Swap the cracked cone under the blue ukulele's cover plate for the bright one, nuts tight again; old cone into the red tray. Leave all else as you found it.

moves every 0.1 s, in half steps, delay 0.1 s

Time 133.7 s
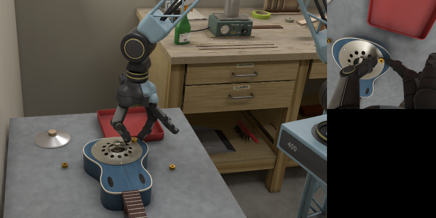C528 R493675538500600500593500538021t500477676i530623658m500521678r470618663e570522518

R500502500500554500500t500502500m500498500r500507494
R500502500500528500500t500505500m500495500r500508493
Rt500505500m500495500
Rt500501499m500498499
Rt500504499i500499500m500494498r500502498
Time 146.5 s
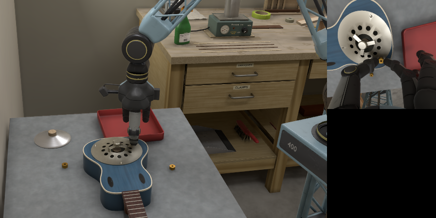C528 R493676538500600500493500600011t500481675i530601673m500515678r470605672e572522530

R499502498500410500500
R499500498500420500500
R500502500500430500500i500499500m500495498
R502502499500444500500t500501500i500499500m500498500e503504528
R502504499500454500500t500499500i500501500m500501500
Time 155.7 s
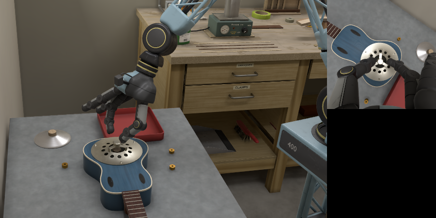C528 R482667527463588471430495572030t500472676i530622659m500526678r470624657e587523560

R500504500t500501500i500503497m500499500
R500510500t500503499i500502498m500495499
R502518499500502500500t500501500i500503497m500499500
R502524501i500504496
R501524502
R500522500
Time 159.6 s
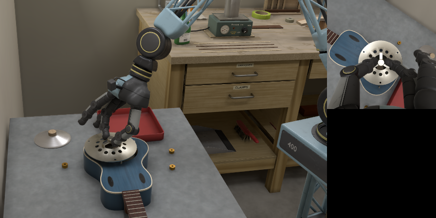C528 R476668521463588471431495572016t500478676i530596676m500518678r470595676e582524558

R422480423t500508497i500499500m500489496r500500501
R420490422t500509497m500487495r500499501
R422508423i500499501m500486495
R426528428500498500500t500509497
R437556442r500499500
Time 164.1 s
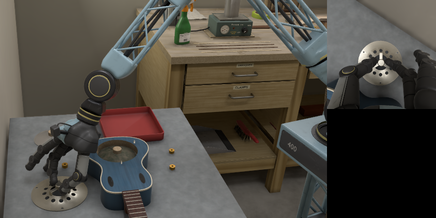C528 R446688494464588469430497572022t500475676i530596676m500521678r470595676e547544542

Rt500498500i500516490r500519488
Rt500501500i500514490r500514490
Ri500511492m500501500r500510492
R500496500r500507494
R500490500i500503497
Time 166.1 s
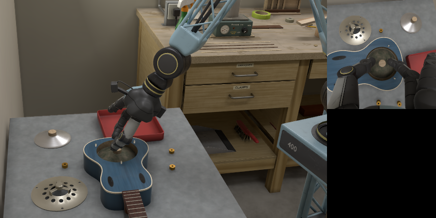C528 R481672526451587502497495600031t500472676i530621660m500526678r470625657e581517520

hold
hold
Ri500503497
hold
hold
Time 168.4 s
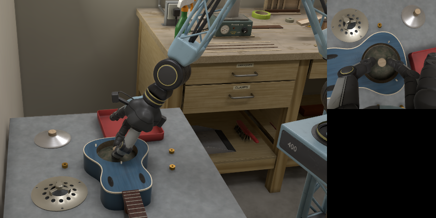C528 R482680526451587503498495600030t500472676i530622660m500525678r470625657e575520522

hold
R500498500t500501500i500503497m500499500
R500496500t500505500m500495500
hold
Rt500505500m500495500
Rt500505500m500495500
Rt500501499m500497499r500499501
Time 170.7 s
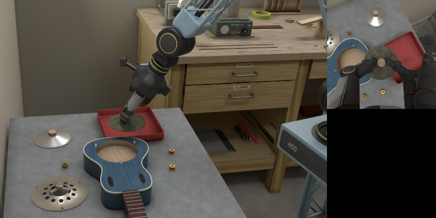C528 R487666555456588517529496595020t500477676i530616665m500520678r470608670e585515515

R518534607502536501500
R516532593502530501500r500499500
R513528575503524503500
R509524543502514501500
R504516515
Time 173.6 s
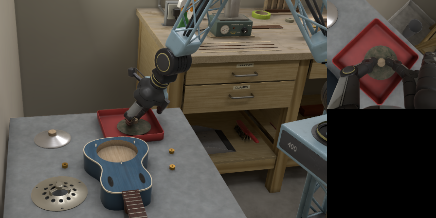C528 R492686583462587531557495582020t500477676i530616665m500520678r470608669e566526527

R502504499
R500504500
R500504500
R500500500
hold
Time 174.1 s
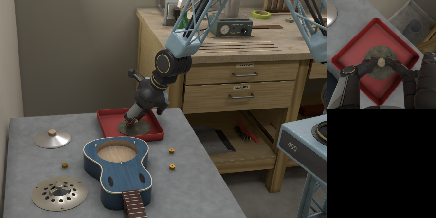C528 R492687582462587531557495582020t500477676i530616665m500521678r470608669e566526528

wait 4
Rt500502499m500497499
Rt500501500m500499500
Rt500499500m500501500
hold
Rt500498500m500501500
Rm500501500
Rt500496500m500504500
Rr500501499
Ri500505496r500509494
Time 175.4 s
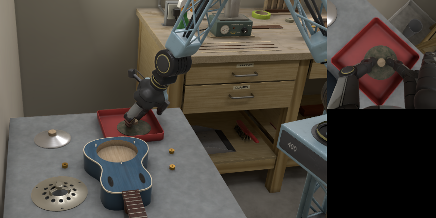C528 R492687582462587531557495582027t500474676i530616665m500524678r470608669e566526528

Ri500506495r500511492
Ri500506495r500513491
Ri500505495
R500498500i500504496r500506496
R500492500i500504496
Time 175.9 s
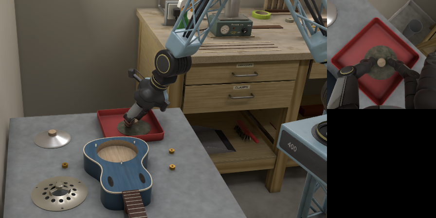C528 R492687583462587531557495582031t500472676i530621660m500526678r470623659e566526528

R500484500r500501499
R499474498r500502498
R493470496
R477470490500498500500
R452478482502496501500
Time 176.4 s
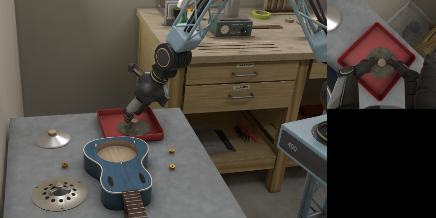C528 R491681582462587531557495582031t500472676i530621660m500526678r470623659e568524524

R425486472502492501500
R406496463501490502500i500505496
R399498460501490502500
R401500462501490504500
R400500458501490504500i500501499
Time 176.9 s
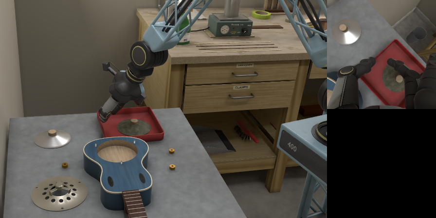C528 R469679574459587529550495586031t500472676i530624657m500526678r470623659e561529515

R401500462501490504500
R401502462501490504500
R401504460501490504500
R401506462503490503500
R410510464503492503500
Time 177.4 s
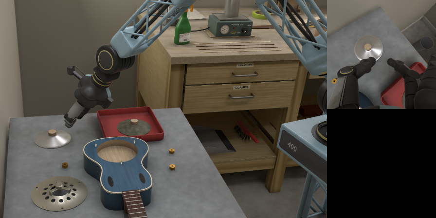C528 R443679564455585526543495590031t500472676i530625657m500526678r470623659e549539507

R426516472501494504500
R450516482501494504500
R475512492
hold
R500500500
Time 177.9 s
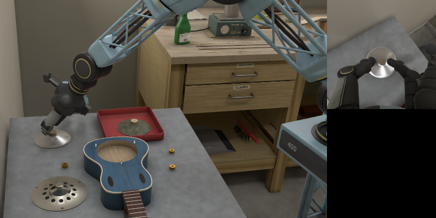C528 R429683559453584525539494592031t500472676i530625657m500526678r470623659e540548503

hold
hold
hold
Rm500499500
R500502500
R499502502
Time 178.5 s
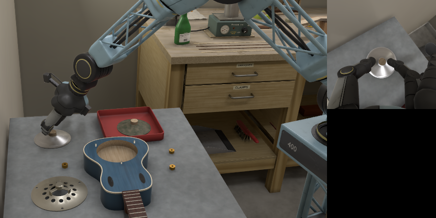C528 R429683559452584525538495592031t500472676i530625657m500526678r470623659e540548503

R499504504
R499506504
R499510504
R501510502
R501510502
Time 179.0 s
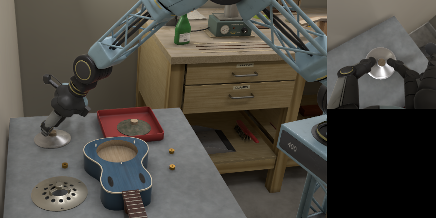C528 R429685560452584525538495592030t500472676i530625657m500525678r470623659e540549504

R502510499
R500512500
R500512500
R500512500
R499512498
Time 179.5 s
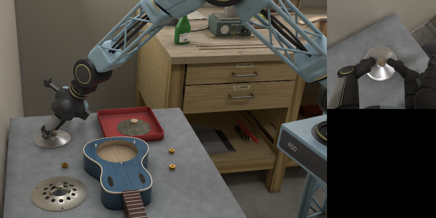C528 R429688560452584525539495592030t500472676i530625657m500525678r470623659e538550505

R499510498
R500500500
hold
Rt500501500
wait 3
R502498499t500501500m500498500r500502498
R502496499t500505500m500495500
R500496500m500494500
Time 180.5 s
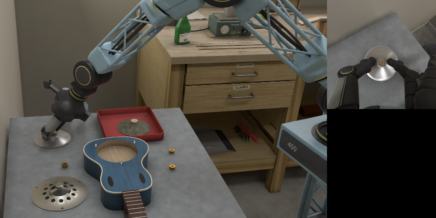C528 R429688560452584525538495592029t500472676i530625657m500525678r470623659e538551505

Rt500505500m500494500
Rt500505500m500494500
Rt500503499i500498502m500495498r500502498
Ri500495505m500494497r500499501
Rt500503498i500493506r500497503
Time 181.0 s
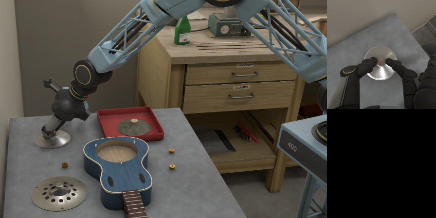C528 R429688560452584525538495592021t500477676i530625657m500521679r470622660e538550505

Ri500494505r500496503
R500494500i500495504r500496503
R502486499i500495504r500497502
R507470496r500495503
R518456489500496500500
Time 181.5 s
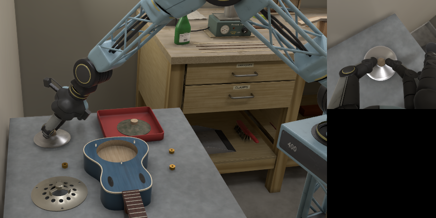C528 R429687560452584525538495592020t500476676i530616664m500520678r470616664e539550505

R542440472499490498500r500495504
R570436459499484498500r500496503
R587440446499482498500
R593450445499480498500r500499500
R595458442499478498500r500499500
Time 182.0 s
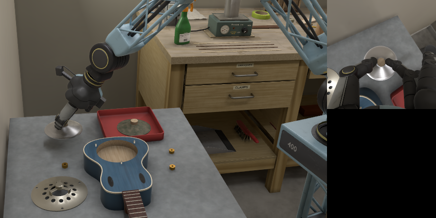C528 R442673552450584520529495595020t500476676i530614666m500520678r470609669e554535506

R596464442499478498500
R600470439498478499500
R598478439498478499500
R593488445500478500500
R585498447500480500500
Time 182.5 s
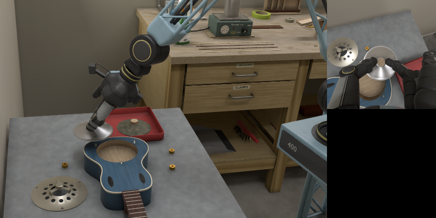C528 R466664536448585510511495599020t500476676i530614666m500520678r470608669e577519513

R569510457500484500500
R547522473500488500500
R523528486
R507524494498498499500
R501512498
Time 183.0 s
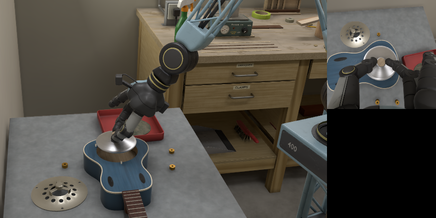C528 R482667526446584504498494600020t500476676i530614666m500520678r470608669e586515521

hold
hold
hold
hold
R501502502
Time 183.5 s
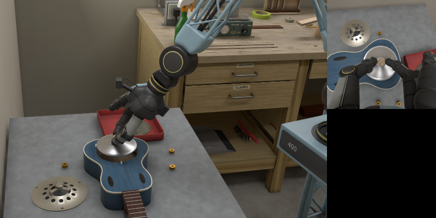C528 R482669526446584503498495600020t500476676i530614666m500520678r470608669e585515523

R502504501
R503506503
R503508503
R501510502
R500512500
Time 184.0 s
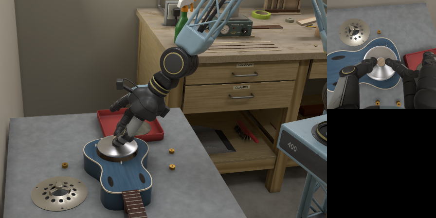C528 R482670527446584503498495600020t500476676i530614666m500520678r470608669e584516524

R500512500
R500510500
R500510500
R500512500
R500512500
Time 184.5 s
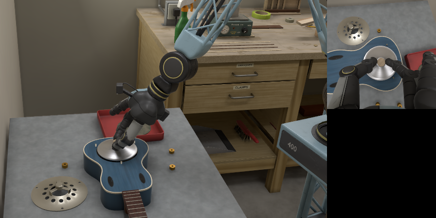C528 R482673527446584503498495600020t500476676i530614666m500520678r470608669e581517526

R500512500
R500510500
R500510500
R500510500
R500512500
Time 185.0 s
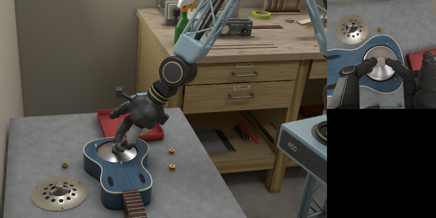C528 R482676526446584503498495600020t500476676i530614666m500520678r470608669e579518527

R500512500
R502512499
R502510499
R500508500
R500500500
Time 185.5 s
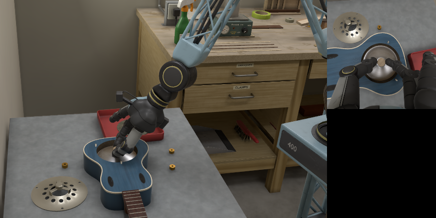C528 R482679526446584503498495600021t500477675i530614666m500521678r470608669e576520529

hold
hold
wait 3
Rm500496499
Rt500501500m500498500
Rt500499500m500501500
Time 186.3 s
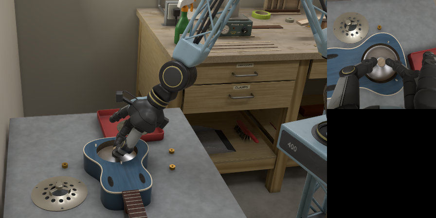C528 R482679526446584503498495600021t500477675i530614666m500521678r470608669e576520529

hold
Rt500499500
Rt500499500m500501500
Rt500497500m500503500
hold
Ri500503497m500503500r500505497
Ri500507494r500511493
Rt500499500i500509493r500512491
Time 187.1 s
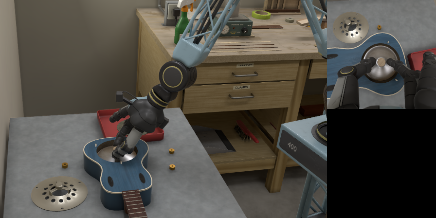C528 R482679526446584503498495600029t500473676i530615665m500525678r470611668e576520529

Ri500507494r500510492
Ri500504496
R500494500i500503498r500504496
R500488500r500502498
R500478500
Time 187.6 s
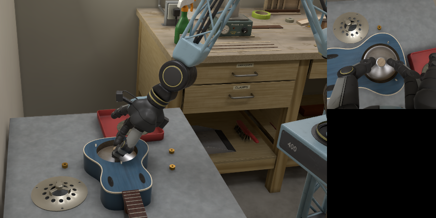C528 R482678526446584503498495600030t500472676i530624657m500526678r470623658e576520529

R499470498r500501499
R484468486501490498500
R465472468503478495500
R441486449504464491500
R427498432503454489500
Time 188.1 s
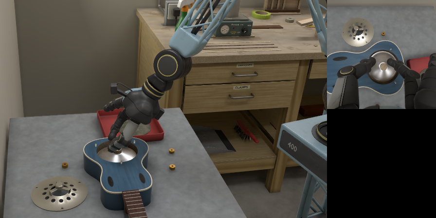C528 R477672522448585499488494599030t500472676i530625657m500526678r470624657e580517525

R417508427502450491500
R416514425500448494500
R417520427499448498500
R419526428498448501500
R430530438496456501500
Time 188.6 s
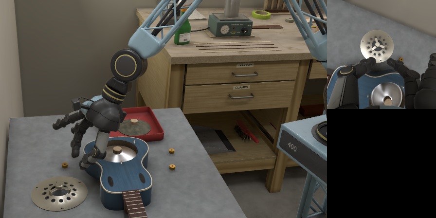C528 R457675503459589480445494583030t500472676i530625657m500526678r470624657e565527530

R444532453496466501500
R466524472497480503500
R484516488497492503500
hold
hold
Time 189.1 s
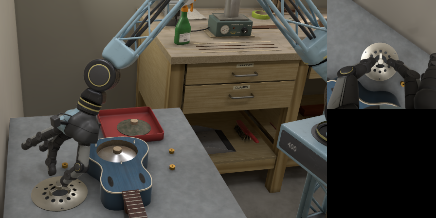C528 R447681494464588470429495570030t500472676i530625657m500526678r470624657e551539538

hold
R500504500500500500500m500498499
R500510500t500503499i500498502m500493498r500498502
R500518500t500501500i500501500m500499500r500501500
R500524500t500503499i500499501m500497499r500500501
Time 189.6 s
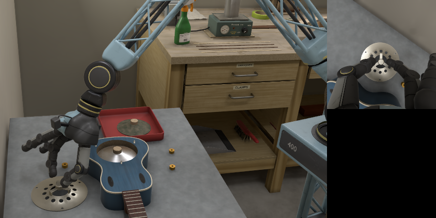C528 R447683494464588470429495570026t500473675i530624658m500522677r470624658e550540539

R500526500t500500501i500500499m500503501r500501499
R500524500500498500500
R500518500i500503497r500501499
R500510500i500503497r500504496
Ri500503497
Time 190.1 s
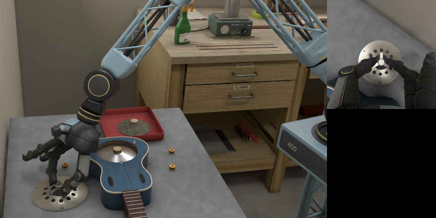C528 R446688494464588469428495569028t500473676i530620661m500524678r470622660e547543540

R500502500i500503497
Rt500503500i500505495m500498500r500503498
Rt500506500m500495500
hold
Rt500506500m500495500
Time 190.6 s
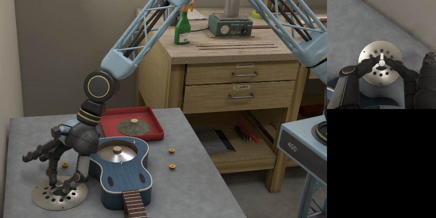C528 R446689494464588469428495569022t500476676i530619662m500522678r470624658e547544540

Rt500502500m500499500
Rt500504498i500504496m500494498r500498502
Rt500507497i500501500m500488496r500493506
Rt500509496i500496503m500485494r500493506
Ri500494505r500492506
Rt500506498i500492506m500491497r500492506
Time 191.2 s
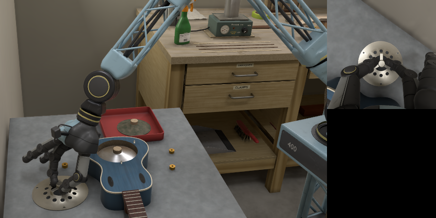C528 R446689494464588469428495569014t500480675i530617664m500518677r470619662e547544540

Rt500504499i500492506m500495498r500492506
Ri500496503r500492505
Rr500492505
Ri500502498m500494498
Rr500495503
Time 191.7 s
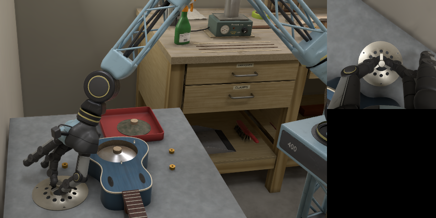C528 R446689494464588469428495569015t500480675i530610669m500519678r470607670e547544540

hold
Ri500497502
R500498500i500495503
R500494500
R502484499
